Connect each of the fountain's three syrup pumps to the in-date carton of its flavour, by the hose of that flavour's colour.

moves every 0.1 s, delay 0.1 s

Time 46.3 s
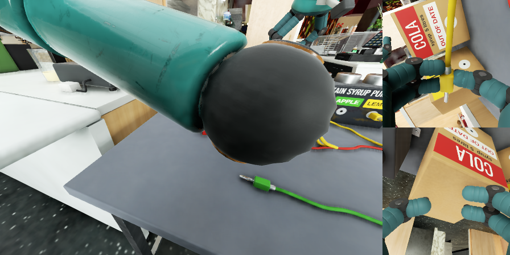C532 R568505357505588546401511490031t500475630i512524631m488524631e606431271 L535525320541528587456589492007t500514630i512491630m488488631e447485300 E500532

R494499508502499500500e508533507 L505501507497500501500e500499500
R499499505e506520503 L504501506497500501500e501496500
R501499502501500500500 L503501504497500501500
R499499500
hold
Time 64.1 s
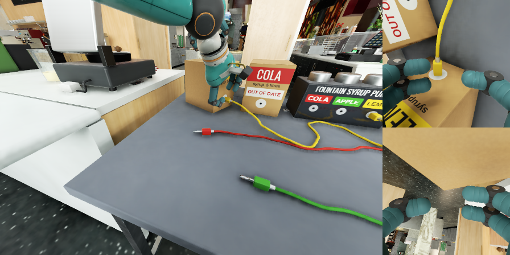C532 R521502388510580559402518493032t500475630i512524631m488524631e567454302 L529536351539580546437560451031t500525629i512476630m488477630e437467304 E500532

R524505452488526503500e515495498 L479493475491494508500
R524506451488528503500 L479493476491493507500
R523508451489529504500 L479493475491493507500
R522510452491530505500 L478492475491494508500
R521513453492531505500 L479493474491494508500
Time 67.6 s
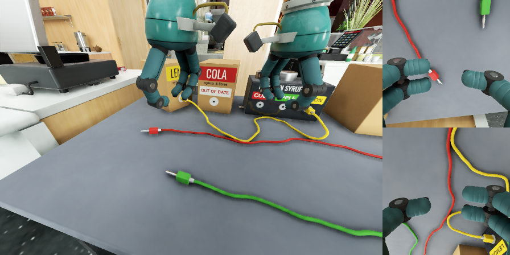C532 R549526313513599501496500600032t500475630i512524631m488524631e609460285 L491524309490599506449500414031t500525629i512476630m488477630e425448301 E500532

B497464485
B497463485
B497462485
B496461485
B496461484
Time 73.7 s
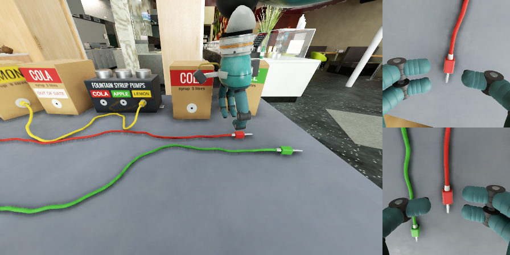C532 R528541321513599500496500600032t500475630i512524631m488524631e589471296 L355541314488599494540499408031t500525629i512476630m488477630e367449251 E500532

L500500500
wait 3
L500499501
hold
L500499501
hold
hold
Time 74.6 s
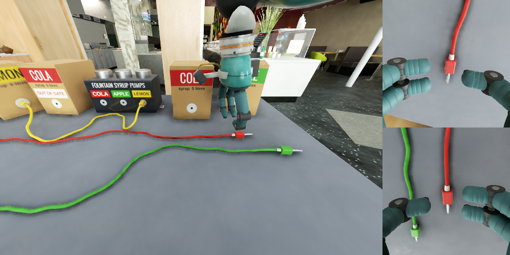C532 R528541321513599501496500600032t500475630i512524631m488524631e589471296 L354541314488599494540500408031t500525629i512476630m488477630e367449251 E500532

hold
R505509500 L498510497501502500500
R510518501500501501500t500503500i500496500m500497500 L496520493501504500500t500497500i500504500m500503500
R512524501t500504499i500497499m500496499 L495525492500504500500t500496499i500503499m500503499
R511523500500501500500t500503500i500497500m500496500e506508496 L495524494500503500500t500496500i500503500m500503500
R507518500t500503500i500495500m500495500 L496519497t500496500i500505500m500504500
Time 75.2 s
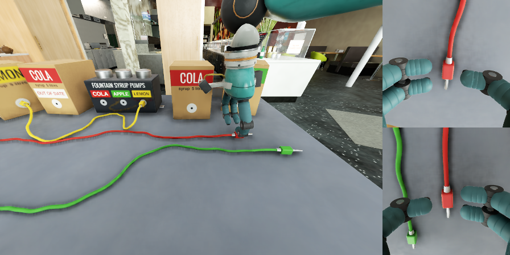C532 R532547321512599500497500600028t500477630i512522631m488522631e592475294 L353547312488599496536500407027t500523629i512478630m488478630e366451251 E500532

R503512501t500503500m500495500 L497512499m500504501
R500507500t500503500i500495500m500495500 L499506499i500505500m500504500
R500503500t500503500i500495500m500495500 L500503500t500497500i500505500m500505500
R500502499t500503500i500495500m500495500 Li500505500m500505500
Rt500504500i500495501m500495500 L500501500t500497500m500505500
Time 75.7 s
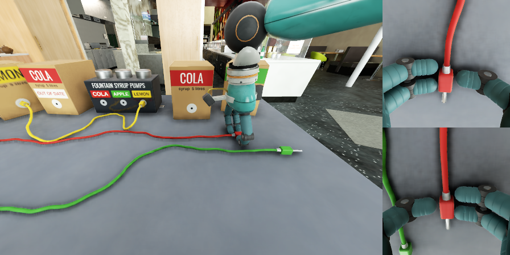C532 R534553322513599501497500600017t500481630i512516630m488515631e592477294 L352554311488599496535500406017t500518629i512484630m488484630e367453253 E500532

Rt500504500i500496501m500495500 Lt500497500i500504501m500505500
Rt500499500i500496501m500500499 Lt500499500i500504501m500500501
Rt500503498i500498499m500497498 L500501500t500502500i500504501m500499500
Rt500510494i500493496m500491495 Lt500499499i500500501m500501499
Rt500518489i500488493m500486492 Lt500491495i500505497m500508496
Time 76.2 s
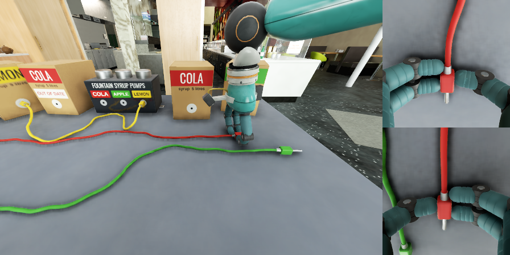C532 R534553322512599501497500600011t500483630i512511630m488512631e592477294 L352554311488599496535500406011t500517630i512490630m488487631e367453253 E500532

Rt500519488i500486492m500485491 Lt500484491i500510494m500513493
Rt500519487i500484491m500484491 Lt500481487i500514491m500517490
Li500514492
R500499500 L500498500500502500500t500482488
R499488500500496500500 L503484501500506500500i500514492
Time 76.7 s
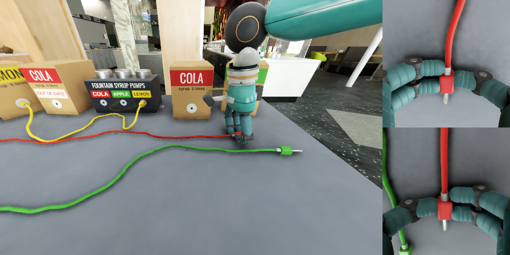C532 R534553322512599501497500600009t500485629i512511630m488511631e592477294 L352554311488599496535500406007t500514629i512491629m488488630e367453253 E500532

R497475500500491500500 L507470503500512499500t500481488m500517491
R492473502500484501500 L516468507500520499500t500481487m500518490
R486480502499478501500 L526475511500527499500
R482486503499476501500 L533481514499530499500
R481489504499475501500 L536485516499530499500
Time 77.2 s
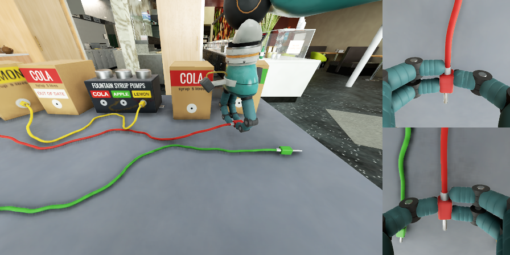C532 R529543322511599503470500595009t500485630i512511630m488511631e590471295 L360541315489599500500500400007t500514629i512491629m488488631e366448249 E500532

R481492504499475501500e487493506 L540491517500530499500e505497511
R481493504500475501500e488493505 L544496518501530499500
R482494503500475501500e487495505 L547498520501530499500
R482494503500475501500 L548499521500530499500
R481496503500476501500 L548500520500530500500
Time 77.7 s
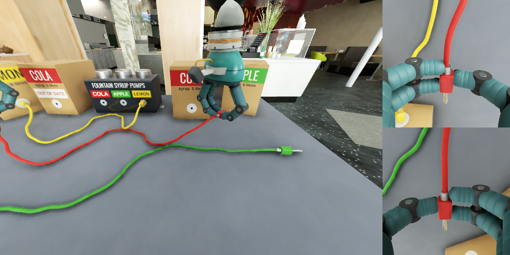C532 R519538325507600506430500571009t500485630i512511630m488511631e584468298 L384537325493600505446500416007t500514629i512491629m488488631e370449258 E500532

R480496504500476500500 L548499521501530500500
R479500504500475500500 L548500520501530500500
R478504503500475500500 L548500521502529500500
R480507503501475500500 L546502520502529500500e518506527
R482509503501475500500 L543506519501529501500e520505527
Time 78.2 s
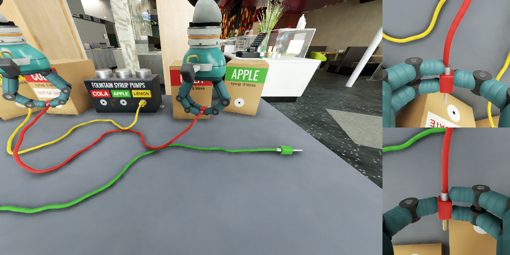C532 R509538327503600508407500536009t500485630i512511630m488511631e576469300 L408537335496599509411501454007t500514629i512491629m488488631e376452269 E500532

R486510503501477500500 L536511515501527501500
R490510503501480500500 L527516512502524501500
R493508503500486500500 L515514509502518501500
R497507504500491500500i500483489 L506511506501511501500
R499504503 L503506503500505500500
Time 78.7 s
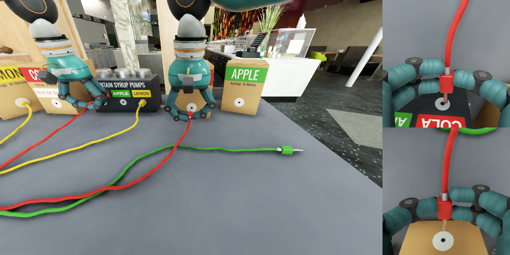C532 R502543329500600510400500498009t500485630i512511630m488511631e571471301 L425543343500599512400500499007t500514629i512491629m488488631e384456280 E500532

L501502501
R500500500500500500500
hold
L499500500
L498502504
L497503508500499500500
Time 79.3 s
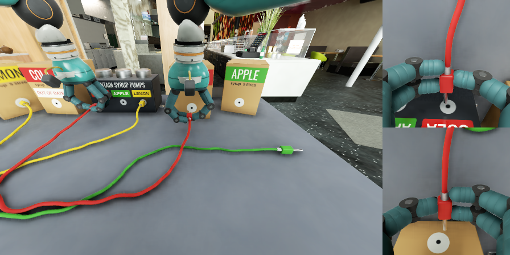C532 R501544329499600510400500494009t500485630i512511630m488510631e571472301 L425544344501599512400500503007t500514629i512491629m488488631e385457281 E500532

L498503508
L499501506
L500500505
L500499505
L500500507
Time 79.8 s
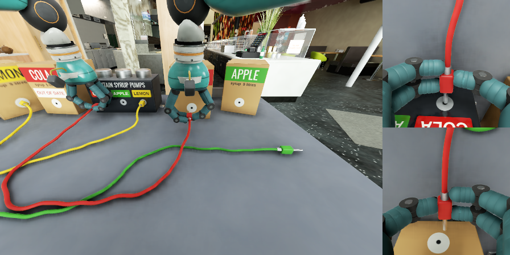C532 R501544329499600510400500494009t500485630i512511630m488510631e571472301 L424545347501599512400500503007t500514629i512491629m488488631e387459283 E500532

L500500508
hold
L500499502
hold
hold
L500499508
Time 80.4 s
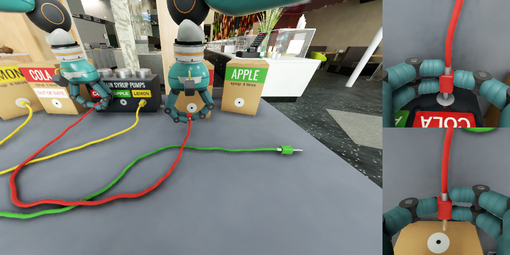C532 R501544329499600510400500494009t500485630i512511630m488510631e571472301 L425546350500599512400500503007t500514629i512491629m488488631e388459284 E500532

L500499515
L500499517
R500501500 L500498515
L499497516
L500499513
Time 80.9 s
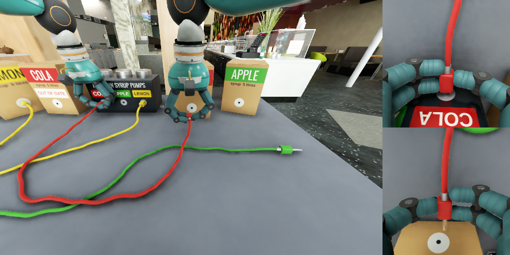C532 R501544329499599510400500494009t500485630i512511630m488510631e571472301 L425546354500599511400500503007t500514629i512491629m488488631e391461287 E500532

hold
L499498509
L499499505e502496502
L500499500
L500499498
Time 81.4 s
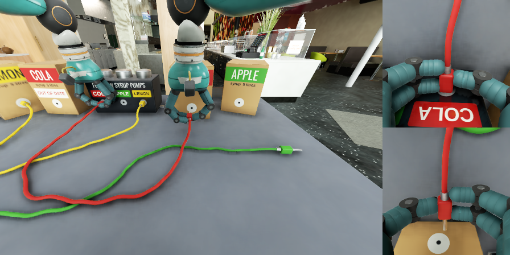C532 R501544329499599510400500494009t500485630i512511630m488510631e571472301 L425546354500599512400500503007t500514629i512491629m488488631e391460286 E500532

Ri500483488m500485492 L500500497
hold
hold
L500500500500500500500
hold
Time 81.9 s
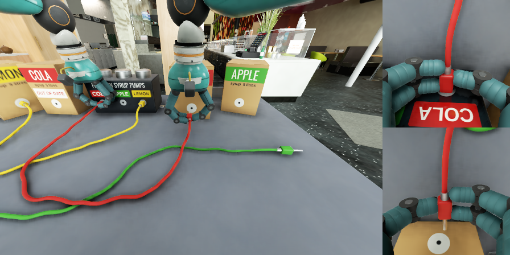C532 R501544329499600510400500494009t500485630i512511630m488510631e571472301 L425546353500599512400500503007t500514629i512491629m488488631e391460286 E500532

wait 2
Li500515491
Lt500485490i500511494m500514492
Lt500496496i500499498m500502496
Lt500507501i500489501m500492499
Lt500510502i500487501m500490500
L500499499t500510502i500487501m500490500
Lt500505500i500494501m500495501
